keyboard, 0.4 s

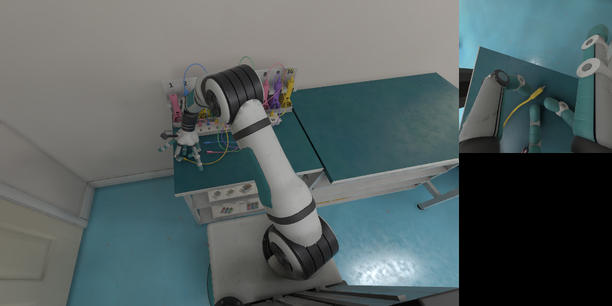R -208 745 479, -22 88 -42, 40 47 78, 28, tips 0 -22 132, 109 -35 132, 14 18 131, -14 18 131, -111 -36 131. Base. Head -10 56. Camera 756, 0 83 56, 100 0 0

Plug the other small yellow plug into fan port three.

> r15 s2 i5 l4 x4 thumb 0 3 0 middle -5 -8 -1 ring 5 -8 -1
